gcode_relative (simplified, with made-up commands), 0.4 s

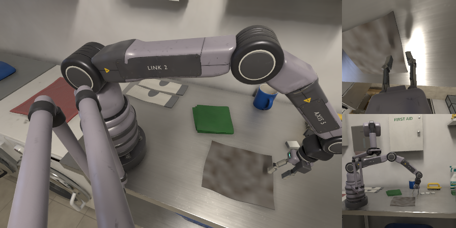R 426 -333 52, -14 13 -98, 72 -67 -19, 34. Camera 14 -426 569, 30 64 -71, 91 -42 0

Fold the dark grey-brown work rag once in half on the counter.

G91 G1 X-1.5 Y-0.6 Z-16.1 A0.1 B0.0 C-0.6 S27.9
